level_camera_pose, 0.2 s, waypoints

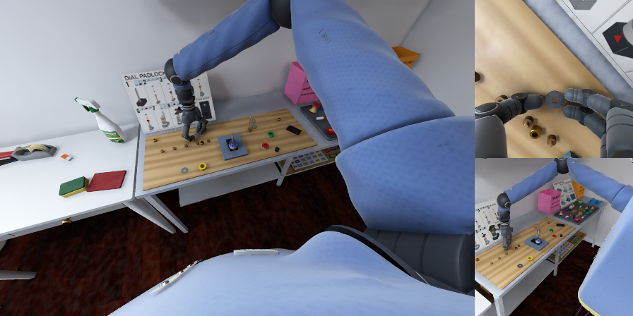R -229 626 639, -1 100 -1, 53 1 85, 32, tips 0 -28 159, 15 26 160, -15 26 160. Base. Camera 637, 0 79 61, 100 0 0
R443656410499600499553501585032t500500500i500500500m500500500 B500500500

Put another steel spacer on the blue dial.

R443657410499600499553502585022t500505500i500495500m500495500
